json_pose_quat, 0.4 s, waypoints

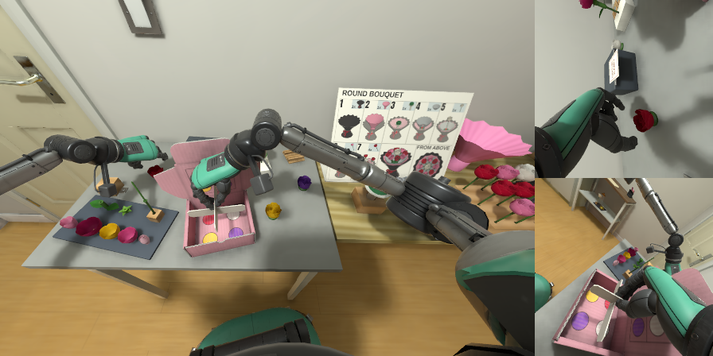R 405 37 131, 3 9 -100, 8 99 9, 0, tips 16 40 124, 24 51 126, 6 52 125, -10 43 56, -22 42 51. L 651 241 68, 54 20 -82, -35 94 1, 38, tips 15 -10 125, 15 -83 125, 6 -44 74, -10 -40 66, -21 -39 60. Base. Camera 148 -19 488, 64 -18 -75, -23 -97 4
{"right": {"position": [0.405, 0.037, 0.131], "rotation": [0.014, 0.040, 0.998, 0.044], "gripper": 0.000, "thumb": [0.016, 0.040, 0.124], "index": [0.024, 0.051, 0.126], "middle": [0.006, 0.052, 0.125], "ring": [-0.010, 0.043, 0.056], "little": [-0.022, 0.042, 0.051]}, "left": {"position": [0.651, 0.241, 0.068], "rotation": [0.297, -0.166, 0.939, 0.056], "gripper": 0.038, "thumb": [0.015, -0.010, 0.125], "index": [0.015, -0.083, 0.125], "middle": [0.006, -0.044, 0.074], "ring": [-0.010, -0.040, 0.066], "little": [-0.021, -0.039, 0.060]}, "base": [0.000, 0.000, 0.000]}

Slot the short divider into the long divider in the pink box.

{"right": {"position": [0.407, 0.038, 0.113], "rotation": [0.012, 0.017, 0.999, 0.040], "thumb": [0.018, 0.056, 0.118], "index": [0.021, 0.041, 0.122], "middle": [0.006, 0.044, 0.121]}, "left": {"position": [0.651, 0.241, 0.069], "ring": [-0.010, -0.039, 0.066]}}
